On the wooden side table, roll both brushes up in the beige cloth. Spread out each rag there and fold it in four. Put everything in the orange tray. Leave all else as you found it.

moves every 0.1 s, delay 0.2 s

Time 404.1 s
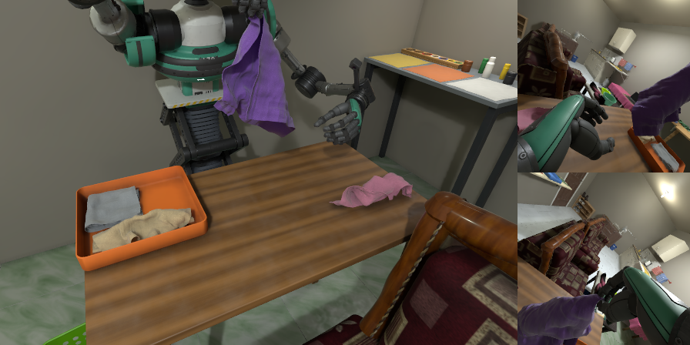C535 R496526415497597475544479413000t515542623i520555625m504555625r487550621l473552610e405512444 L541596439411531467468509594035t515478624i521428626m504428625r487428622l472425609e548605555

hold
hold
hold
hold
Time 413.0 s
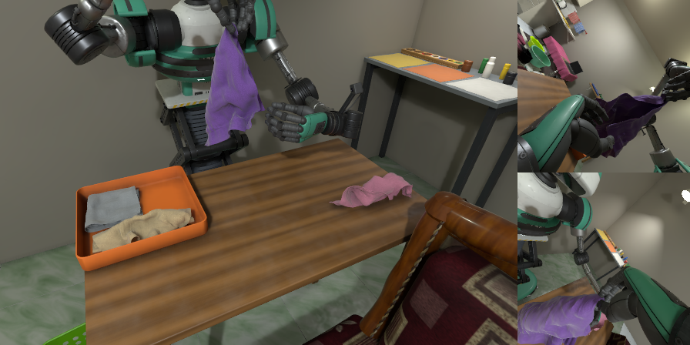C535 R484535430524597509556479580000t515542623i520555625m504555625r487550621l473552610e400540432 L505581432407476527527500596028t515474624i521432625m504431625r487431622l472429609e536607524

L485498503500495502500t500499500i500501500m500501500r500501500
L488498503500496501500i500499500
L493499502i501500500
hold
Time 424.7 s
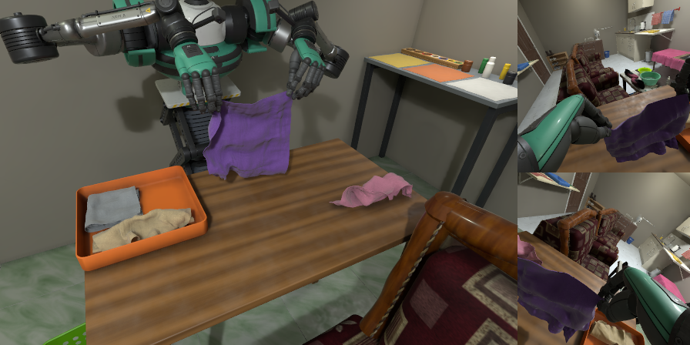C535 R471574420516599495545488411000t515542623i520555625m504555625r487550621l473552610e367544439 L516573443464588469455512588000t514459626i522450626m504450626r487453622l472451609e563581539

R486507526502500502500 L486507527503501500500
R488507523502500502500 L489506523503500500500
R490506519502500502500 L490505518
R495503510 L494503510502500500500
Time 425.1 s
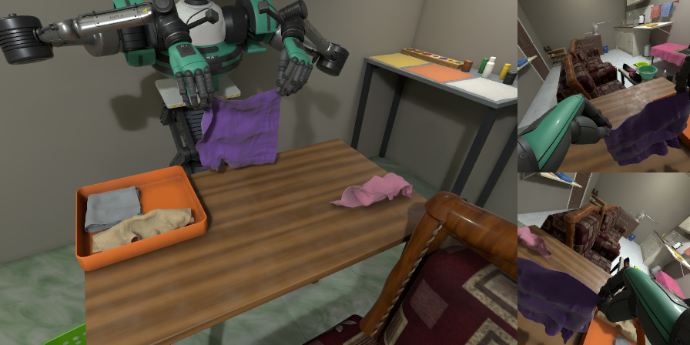C535 R465577431513599497545492411000t515542623i520555625m504555625r487550621l473552610e363545441 L511576454464589473455508589000t514459626i522450626m504450626r487453622l472451609e565581545

R498501503
R500500500 L500500500
hold
hold
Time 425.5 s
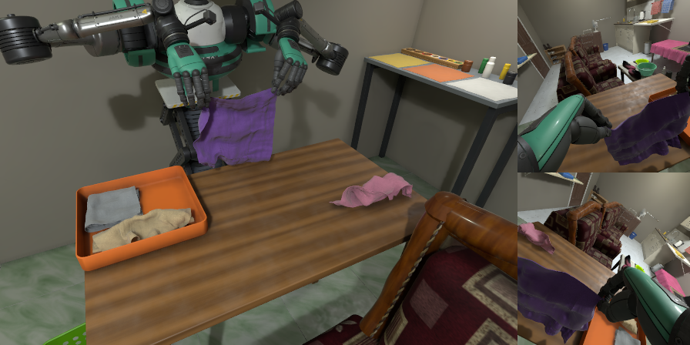C535 R464578433512599498545493411000t515542623i520555625m504555625r487550621l473552610e362545442 L509577457464590475455507589000t514459626i522450626m504450626r487453622l472451609e565580546

hold
R502505497501500501500e501498499 L502505497
R504510493502500501500 L504510493502500501500
R506516490503500501500 L505515490503500502500
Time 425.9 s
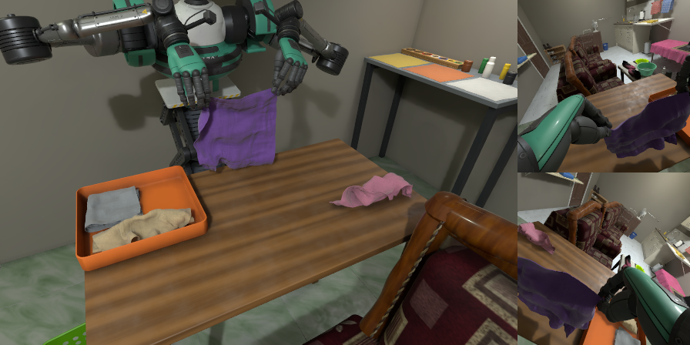C535 R464578433512599498545493411000t515542623i520555625m504555625r487550621l473552610e362545442 L509577457464590475455507589000t514459626i522450626m504450626r487453622l472451609e565580546

R506518488504500501500 L506517488503500502500
R506520487504500502500 L506519488503500501500
R507519487503500502500 L507519487503500501500
R507519487503500502500 L507518487503500502500
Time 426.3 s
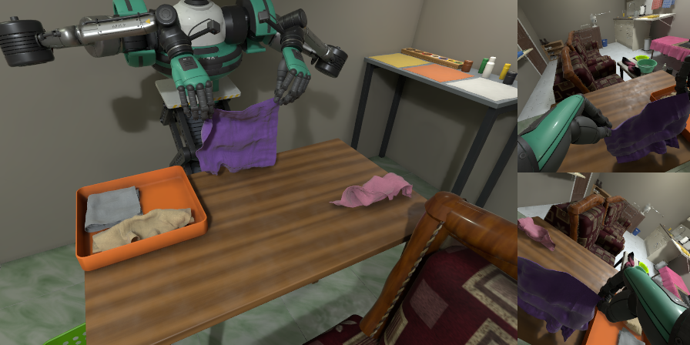C535 R466584429510599503545498411000t515542623i520555625m504555625r487550621l473552610e364546441 L511583452462590478455503589000t514459626i522450626m504450626r487453622l472451609e564583546

R507518487503500501500 L507518487503500502500
R507517487502500501500 L507517487503500501500
R507518486502500501500 L507518486503500500500
R507518485503500501500 L507518485503500501500
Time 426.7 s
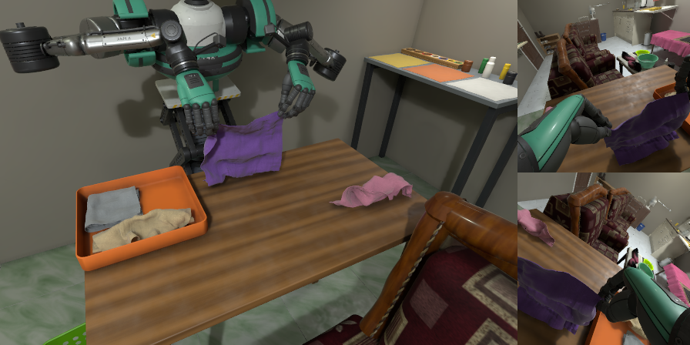C535 R469592424508599508546503411000t515542623i520555625m504555625r487550621l473552610e367549439 L514591447460590482455497589000t514459626i522450626m504450626r487453622l472451609e563585544

R507519485503500501500e510503496 L507518485503500501500
R507518485503500501500 L507518485503500501500
R508518485502500502500 L507518485503500500500e497502491
R508518484502500502500 L508517484503500500500
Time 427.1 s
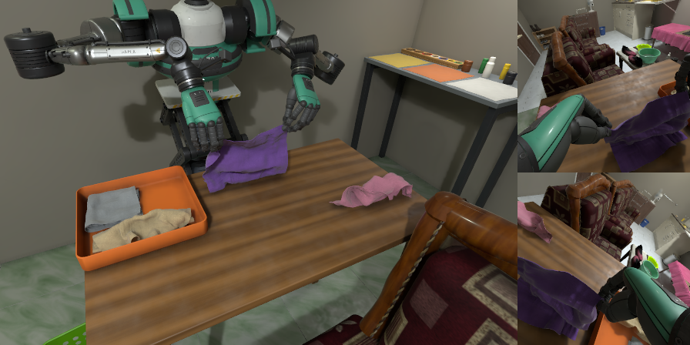C535 R472601418506599512545508411000t515542623i520555625m504555625r487550621l473552610e371551437 L517599441458590487456492589000t514459626i522450626m504450626r487453622l472451609e560588541

R508518485503500501500 L508518484503500500500
R507518484503500501500 L508518484503500501500
R508518484502501501500 L508518485503500500500
R508518484502501501500 L508517485503500500500
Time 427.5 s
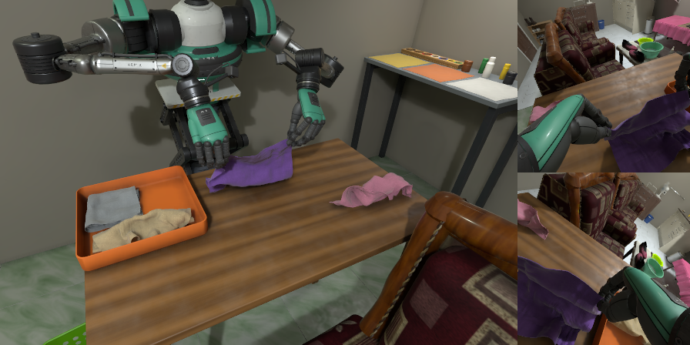C535 R475608411503599516545513412000t515542623i520555625m504555625r487550621l473552610e376554435 L520607434458590492456488589000t514459626i522450626m504450626r487453622l472451609e559589536

R508518485503500501500 L508518484503499500500
R508518484503500501500 L508518483503500501500
R508518484502500502500 L508518484503500500500
R509518484502500502500 L508518484503500500500
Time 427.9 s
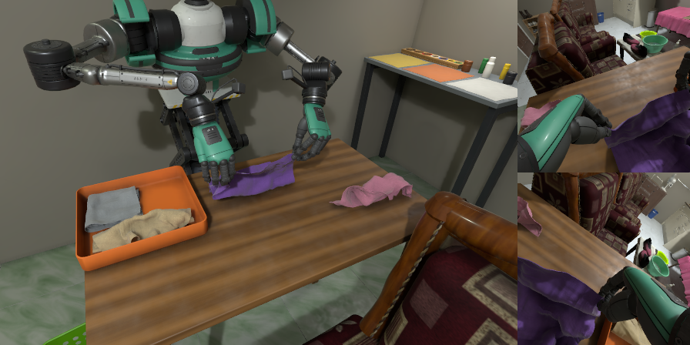C535 R478616405502598520545518412000t515542623i520555625m504555625r487550621l473552610e382557433 L524614428457590496456483588000t514459626i522450626m504450626r487453622l472451609e556590531

R509518484503500501500 L508517484503500500500
R508517483503500501500 L509517483503500500500
R508517483502500501500e518504498 L509517483503500500500
R509517483501500501500 L509517482502500500500
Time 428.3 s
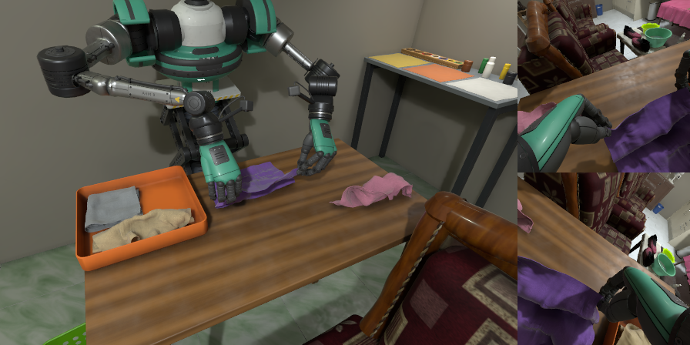C535 R481622399500597524544522413000t515542623i520555625m504555625r487550621l473552610e387559432 L527621422457590500456479588000t514459626i522450626m504450626r487453622l472451609e554591527

R509515482501500501500 L509515482502500501500
R509515481 L510515481
R510515479501500501500 L510515480501499500500
R510514481 L510514481501499500500
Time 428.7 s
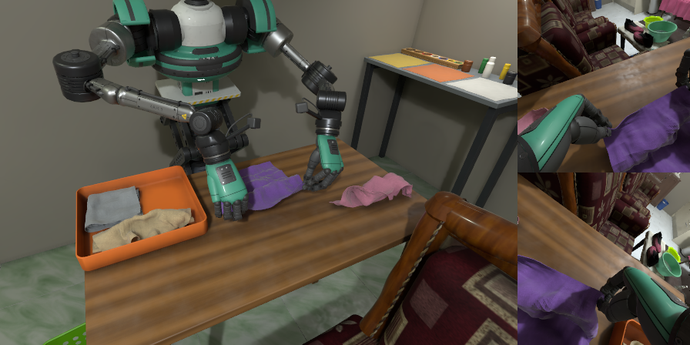C535 R485630391498596527544525414000t515542623i520555625m504555625r487550621l473552610e397562432 L531628414456590504457475587000t514459626i522450626m504450626r487453622l472451609e549591518

R509510483501500500500 L508511483
R505506490 L505506490
hold
hold
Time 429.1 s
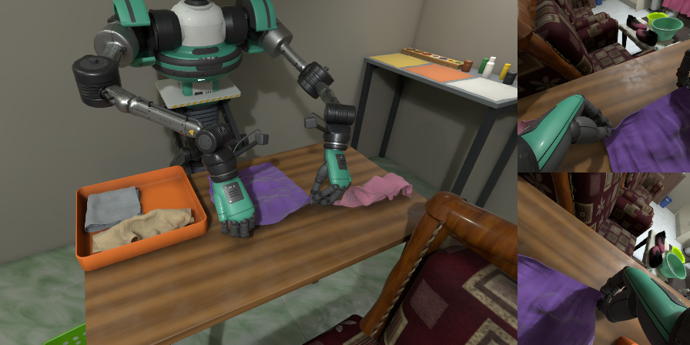C535 R489634385497596529544527414000t515542623i520555625m504555625r487550621l473552610e404565432 L534633407455589505457474586000t514459626i522450626m504450626r487453622l472451609e545589513

hold
hold
hold
Rt501506498i500494498r500501500l500502500 L499500502t502486495i498507497m500504497
R499499501t500499500i500500499m500503500r500506501l500505500 L499499503t501495497i499500499m500499498r500495500l500495500
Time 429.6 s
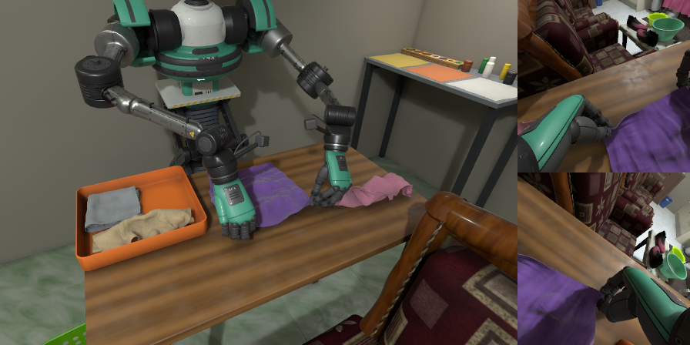C535 R489635385498596528544526414000t515542623i520555625m504555625r487550621l473552610e405565433 L534633407456590504456474586000t514459626i522450626m504450626r487453622l472451609e545589512

R499499502t500494502i501503500r500508500l500505500 L498499503t501497499m500500499r500496500l500496500
Rt500487502i500509500m500509501r500511500l500513500 L498499503t502503499i500492501m500494500r500493499l500492500
R500500502t500487501i500510500r500509500l500510500 L498500503t503509499i500486500m500487500r500486501l500491500
Rt500492500i500506500r500507500l500508500 Lt503512498i500480499m501485499r500489500l500488500
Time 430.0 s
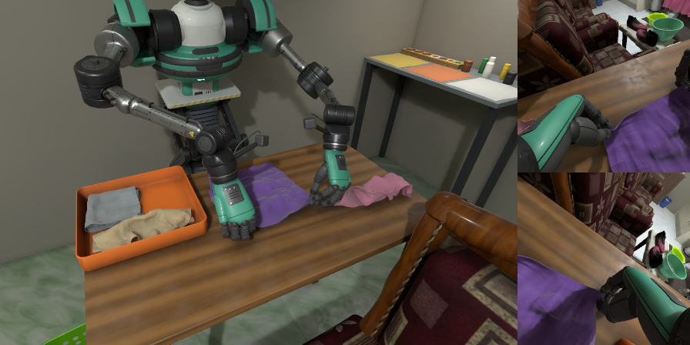C535 R489634385498596528544526414007t515536624i521558625m504559625r487558621l473558610e405565433 L533633408456590504456475586000t513462625i521450625m504448625r487448622l472446609e545590513

Rt500498500m500502500 Lt501510499i500488498m500492500r500491500l501492500
R499500500 Lt500504500i500495499l501494500
Lt499500501i500501501l500498500
Lm500501500
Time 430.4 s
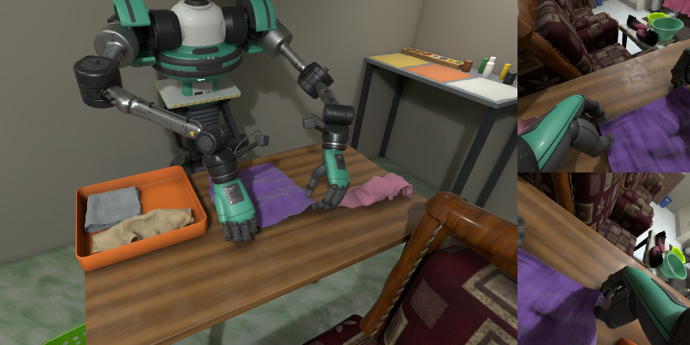C535 R489634385498596528544526414020t515529624i521565625m504564626r487565621l473566610e405565433 L533633409456590504456474586023t515472624i521433625m504435625r487437622l472435609e545590514

Li500502500
Lt500499500
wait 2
R501500500499493500500t500501500i500499500m500499500r500499500l500499500 Lt500496499r500504500l500504500
R502500500498486499500t500502500i500498500m500498500r500498500l500498500 L500501500t501492498i500502499m500502499r500505500l500505500
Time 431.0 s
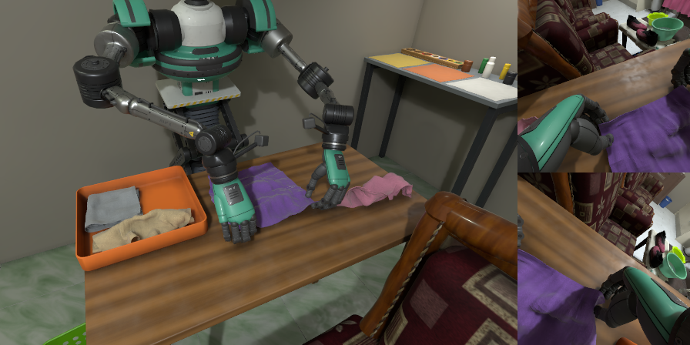C535 R488635385498596528544526414020t515529625i521564625m504564626r487565621l473566610e405565433 L533633409456590504456474586020t515471625i521436625m504436625r487435621l472434609e545590513

R502500501497483499500t500505499i500499500r500494500l500495500 Lt500499500i500501500m500501500r500503500l500502500
R501500501497484499500t500509498i500497499m500498499l500495500 L500501500501500500500t500497499i500501500r500502500l500502500
R501500501498487499500t500503500i500496500m500497500r500497500l500498500 Lt500501501i500499501m500501501
R500500501499491499500t500501500i500499500m500499500r500497500l500498500 Lt500497500i500503500m500505500r500503500l500504500
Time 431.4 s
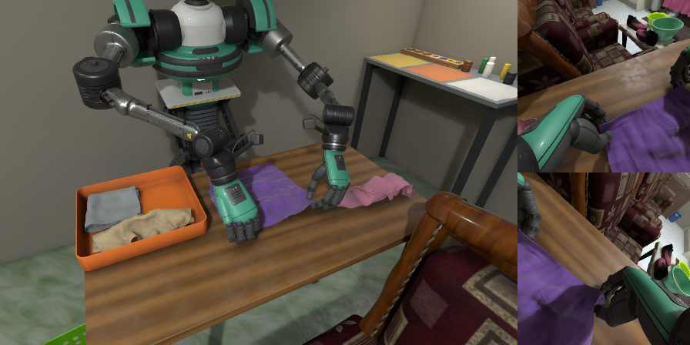C535 R489635385493597524561523424013t515534624i521563625m504562625r487560621l472562610e404566433 L533633409456590505456474586015t515467624i521437625m504437625r487440622l472437609e545590513

R501500501500493499500t500498501m500499500r500498500 Lt500498501i500504500
R501500501500494499500t500503500i500496500m500495500r500496500l500495500e499498501 Lt500496500i500505500m500506500r500505500l501505500
R500499501500496499500i500496500r500495500l500494500 Lt500496500i500504500m500505500r500505500l501505500
R499499501499498500500t500504500i500496500m500495500r500495500l500494500 Lt500496500i500504500m500505500r500505500l500505500
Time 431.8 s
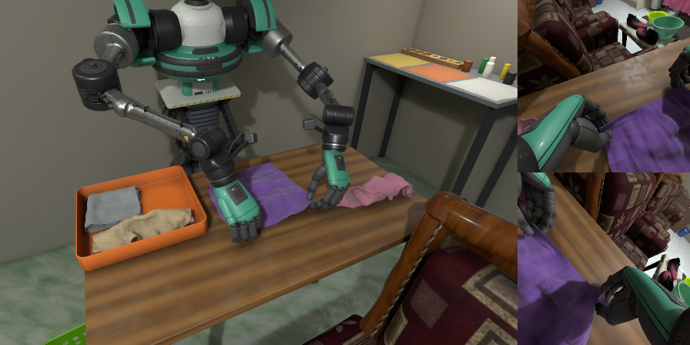C535 R489635385492597522570521431010t515535624i521561625m504560625r487557621l472559610e404567433 L533633409456590505456474586008t515464624i521441625m504442625r487443622l472442609e545590513

Rt500503500i500495500m500495500r500495500l500494499 Lt500496500i500505500m500506500r500505500l500505500
R500500501500499500500t500503500m500495500r500495500l500494499 Lt500496500i500505500m500505500r500505500l500505500
Rt500504500i500495500m500495500r500495500 Lt500496500i500505500m500506500r500505500l500505500
Ri500495500m500494500 Lt500495500i500506500m500505500
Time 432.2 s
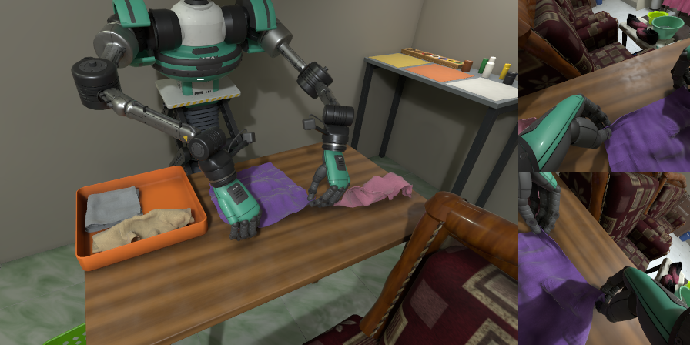C535 R489635386492597521571521433000t515539624i521555625m504554626r487552622l472552609e403566433 L533633409456590505456474586000t515460624i521445625m504448626r487449622l472447609e545590513

R500500500t500505500i500494499 Lt500493499i500507498
Rt500507499i500493498m500495499 Lt500493499i500506498
Rt500506498i500496498m500497498 Lt500491497i499505498m501504498
Rt501511497i499494498m501496498 Lt501485495i499506498m501505497
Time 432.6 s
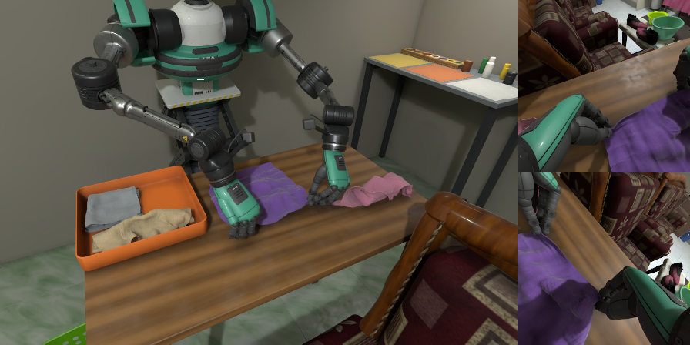C535 R489635386492597522571521433000t515538626i522552626m504550627r487547622l472549609e403566433 L533633409456590505456474586000t515462626i521450626m503451627r487453622l472451609e545590513

Rt501515495i499491497m501495497 Lt502482494i499508497m501506497
Rt501516495
hold
hold
Rm500494498
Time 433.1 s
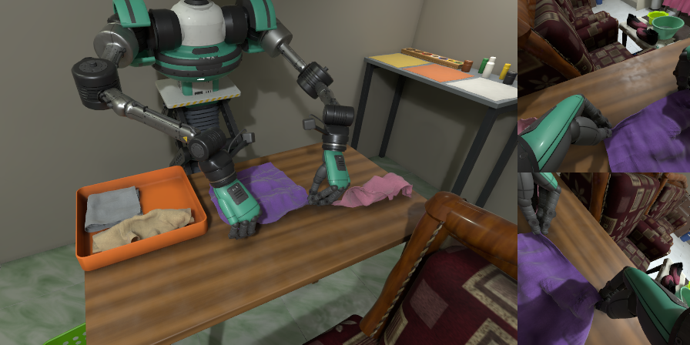C535 R489635386492597522571521433000t515539626i522551626m504549626r487547622l472549609e403566433 L533633409456590505456474586000t514461626i521451625m504451627r487453622l472451609e545590513

Rm500494497
hold
Rt501516494i498491496m501494497
hold
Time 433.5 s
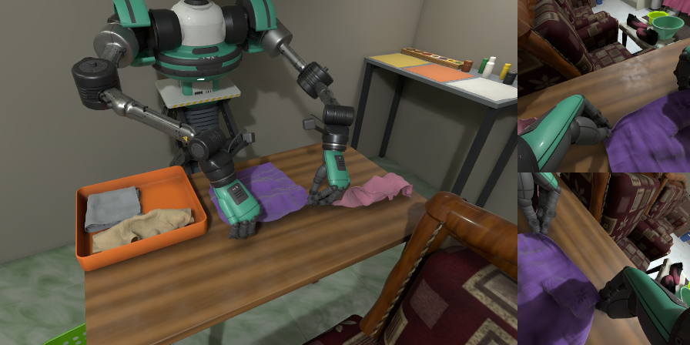C535 R489635386492597522571521433000t515539626i522551626m503549626r487547622l472549609e403566433 L533633409456590505456474586000t514461626i521452625m504451627r487453622l472451609e545590513

hold
Ri499491497
hold
hold
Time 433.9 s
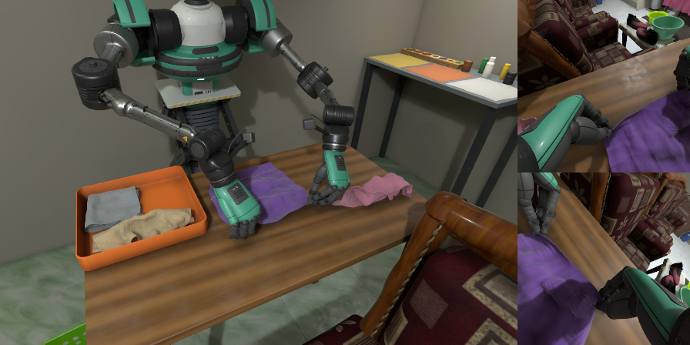C535 R489635386492597522571521433000t514540625i522551626m503549626r487547622l472549609e403566433 L533633409456590505456474586000t514461626i521452625m504451627r487453622l472451609e545590513

hold
Ri498492497
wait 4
R500498500 L500499500
R498493502499502499500 L499494502498500500500
R497487504498503498500 L498487504497500499500
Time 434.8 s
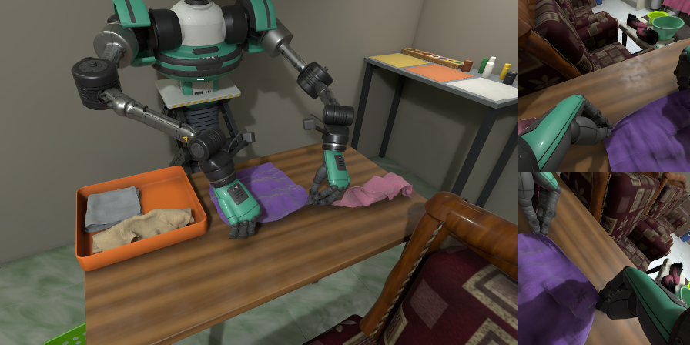C535 R489635386492597522571521433000t514539625i521550626m503549626r487547622l472549609e403566433 L533633409456590505456474586000t514461626i521452625m504451627r487453622l472451609e545590513

R495482506498504498500 L497482506496500498500
R495480507498505497500 L496480507496500498500
R494480507498506497500 L496481508496500498500
R494481508498506497500 L496482509496500498500e510497511
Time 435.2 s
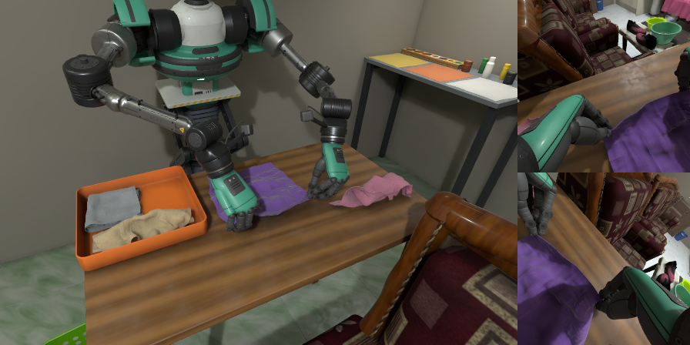C535 R488630387495598520569518430000t514539625i521550626m503549626r487547622l472549609e399565432 L533628410457590501456478587000t514461626i521452625m504451627r487453622l472451609e547590516

R494483508497505498500 L495483509496500498500
R494485509497505498500 L495484510496500498500
R494487510497505498500 L494486511497500499500
R494487511498505498500 L494487512497500499500
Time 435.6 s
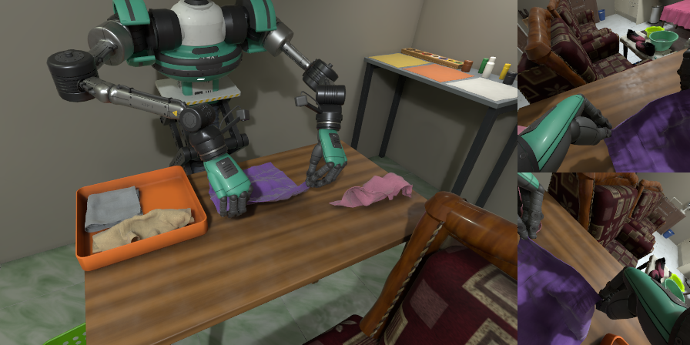C535 R486622390501599515563512423000t514539625i521550626m503549626r487547622l472549609e390561432 L531621414460592495455486588000t514461626i521452625m504451627r487453622l472451609e551589521

R493488512498505498500 L494488512497501498500
R493489513497505498500e485493502 L494489513496501498500
R492490513497505497500 L493490514496500498500
R493492514497504497500 L492492514496500498500
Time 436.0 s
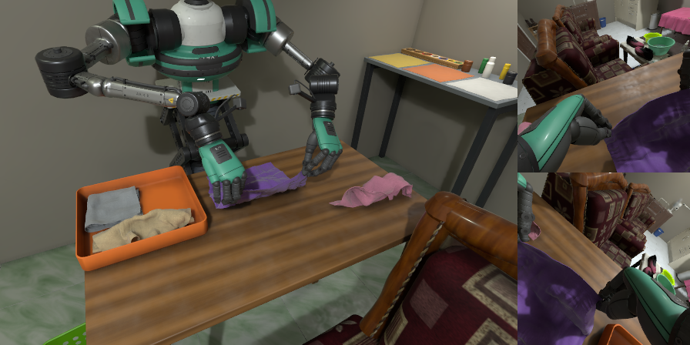C535 R483617395505599511557507418000t514539625i521550626m503549626r487547622l472549609e384559433 L528616418463592491455491589000t514461626i521452625m504451627r487453622l472451609e554590527

R492494515497504498500 L492494515496500498500
R492496516497505498500 L492496515496500498500
R491496516496505498500 L492496516495500498500
R491497517496504497500 L491496517495500498500
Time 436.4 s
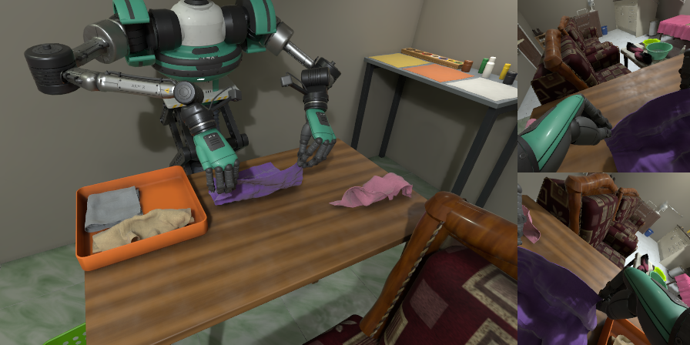C535 R480614400509599506552501415000t515539625i521550626m503549626r487547622l472549609e379558434 L525613424465593485455498589000t514461626i521452625m504451627r487453622l472451609e556591533

R490497518496504498500 L491497518495500498500
R491498519496504498500 L490498518495500497500
R491498518495503498500 L491499518495501497500
R491500518495502498500e488499504 L491500518496501498500
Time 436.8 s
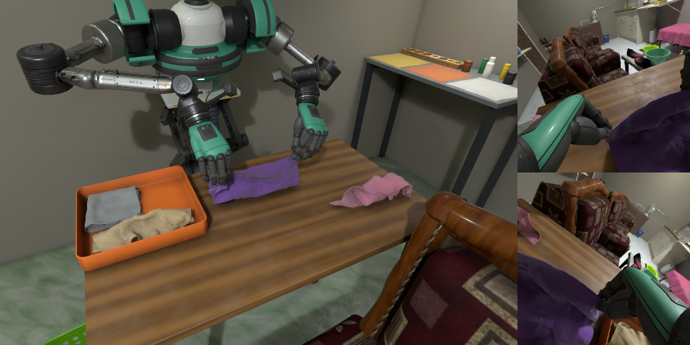C535 R476613407512599500547494412000t515539625i521550626m503549626r487547622l472549609e373559436 L522612431469592478455506589000t514461626i521452625m504451627r487453622l472451609e558592540

R491502519496501498500 L491501519496500498500e504498519
R491504519496500497500 L490504519495500498500e503499520
R490507519495500497500 L489507519495500497500e502500522
R489511520495500498500 L489512520495500497500
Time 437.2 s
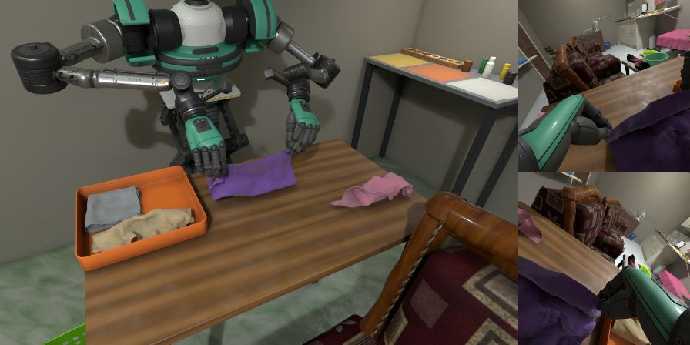C535 R473614414516598493545486412000t515539625i521550626m503549626r487547622l472549609e369559438 L519612438472592472455514588000t514460626i521452625m504451627r487453622l472451609e559592548

R490512519495500498500 L490513519495500498500
R491513519496500498500 L491514518496500498500
R492512516496500498500 L492512515496500498500
R494510512497500498500 L493510512
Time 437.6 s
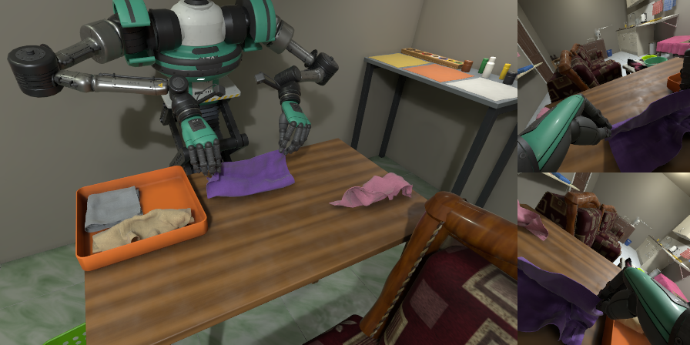C535 R469618422519597486544479413000t515539625i521550626m503549626r487547622l472549609e364562441 L515617445475590465456521587000t514460626i521452625m504451627r487453622l472451609e559593557

R497506507 L495506507
L498502503499500500500
R500500500
L501500500
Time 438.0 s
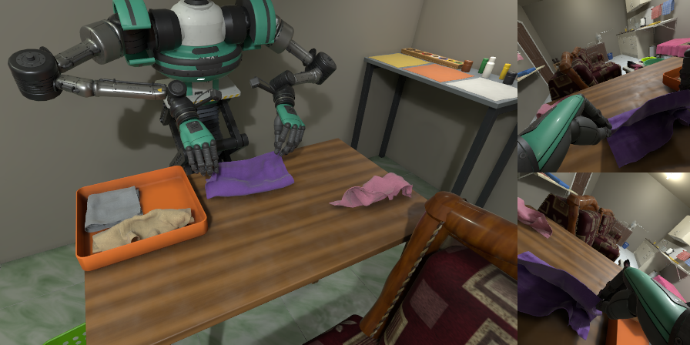C535 R467621425521596483543476413000t515539625i521550626m503549626r487547622l472549609e363564442 L512620449476590463456524587000t514460626i521452625m504451627r487453622l472451609e558593561

hold
hold
hold
L500500500
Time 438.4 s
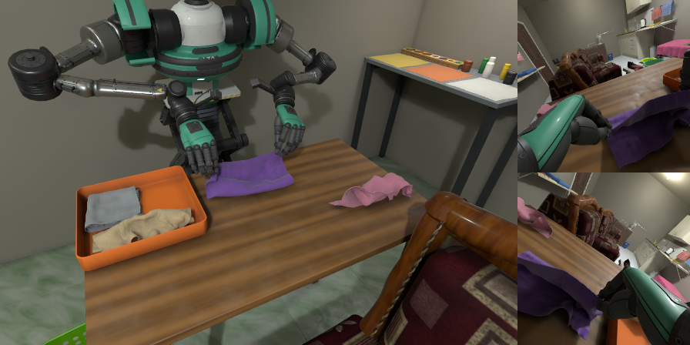C535 R467621425520596483544476413000t515539625i521550626m503549626r487547622l472549609e363564442 L513620449476590463456524586000t514460626i521452625m504451627r487453622l472451609e558593561

hold
hold
hold
hold
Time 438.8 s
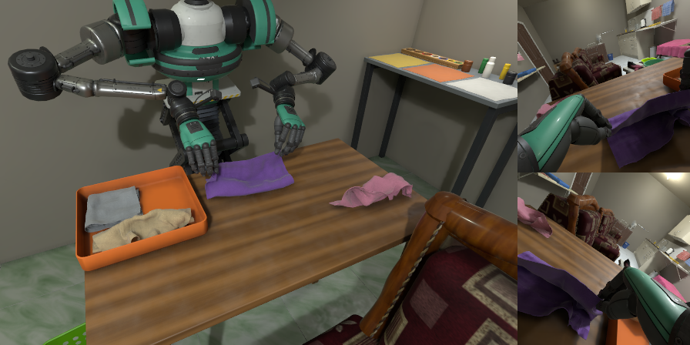C535 R467621425520596483544476413000t515539625i521550626m503549626r487547622l472549609e363564442 L513620449476590463456524586000t514460626i521452625m504451627r487453622l472451609e558593561

hold
hold
hold
hold
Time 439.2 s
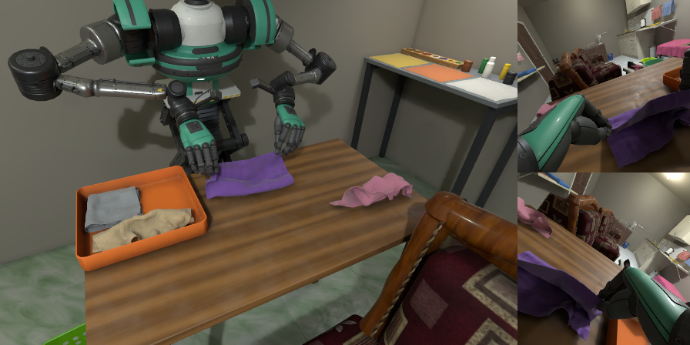C535 R467621425520596483544476413000t515539625i521550626m503549626r487547622l472549609e363564442 L513620449476590463456524586000t514460626i521452625m504451627r487453622l472451609e558593561

hold
hold
hold
hold
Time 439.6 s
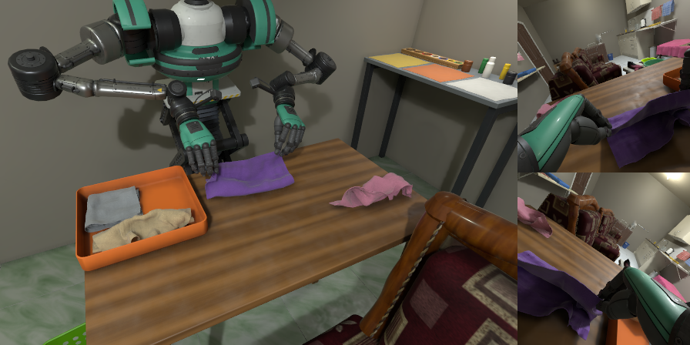C535 R467621425520596483544476413000t515539625i521550626m503549626r487547622l472549609e363564442 L513620449476590463456524586000t514460626i521452625m504451627r487453622l472451609e558593561

hold
hold
hold
hold
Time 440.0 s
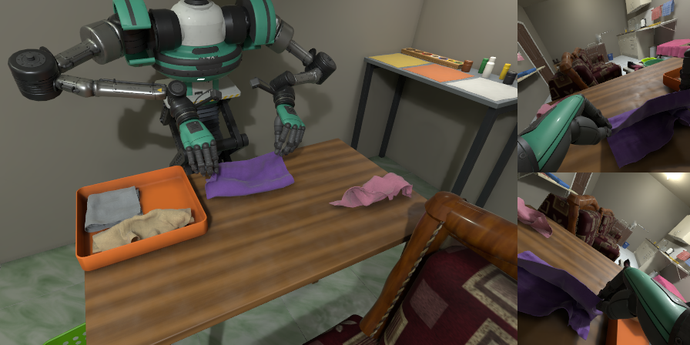C535 R467621425520596483544476413000t515539625i521550626m503549626r487547622l472549609e363564442 L513620449476590463456524586000t515460626i521452625m504451627r487453622l472451609e558593561

hold
hold
hold
hold
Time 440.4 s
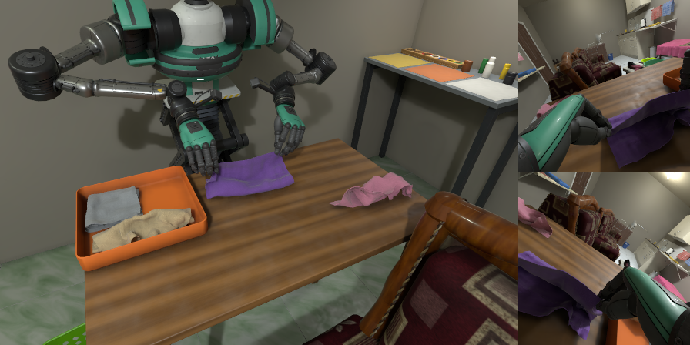C535 R467621425520596483544476413000t515539625i521550626m503549626r487547622l472549609e363564442 L513620449476590463456524586000t515460626i521451625m504451627r487453622l472451609e558593561

hold
hold
hold
hold
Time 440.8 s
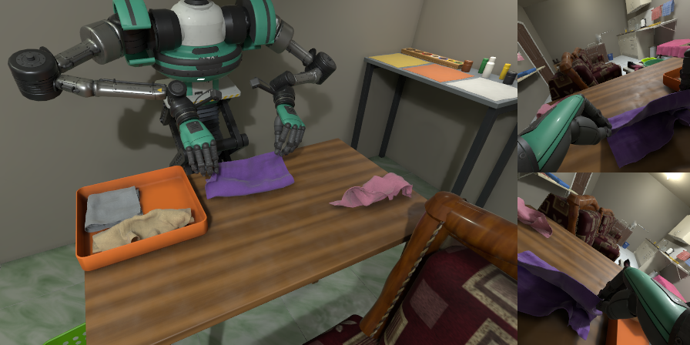C535 R467621425520596483544476413000t515539625i521550626m503549626r487547622l472549609e363564442 L513620449476590463456524586000t515460626i521452625m504451627r487453622l472451609e558593561

hold
hold
R498502503497500501500 L498503503499500499500
R496504506495501502500 L496507506498500498500
R495507509493502503500 L494511509496500497500
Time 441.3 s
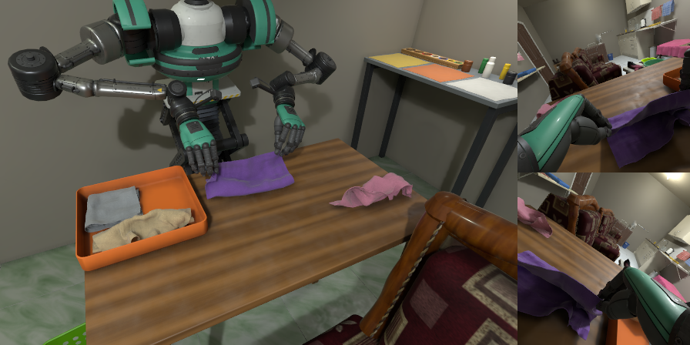C535 R467621425520596483544476413000t515539625i521550626m503549626r487547622l472549609e363565442 L513620449476590462456525586000t515460626i521452625m504451627r487453622l472451609e558593562

R495508510492502504500 L494512510495500497500
R495510511492502504500 L494514510495500497500
R495509510492502504500 L495514509496500498500
R495510510493503505500 L495514509496500498500
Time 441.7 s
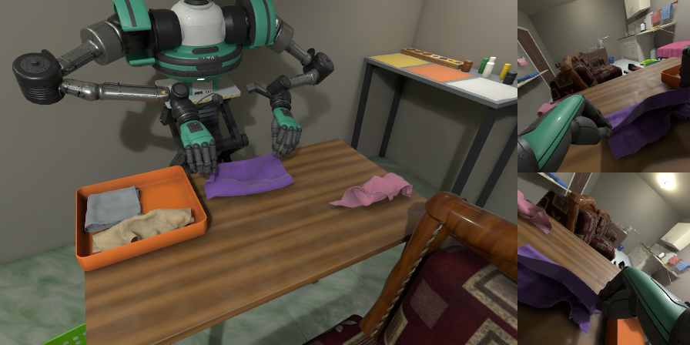C535 R465624428516595475543470415000t515539625i521550626m503549626r487547622l472549609e365567442 L511624451479589458457530585000t515460626i521452625m504451627r487453622l472451609e557595565

R495511509493503505500e515510496 L495514508496500498500
R496512509493503505500e515509495 L496514507496500498500
R496510507494502504500 L497512506
R498506504 L498507504
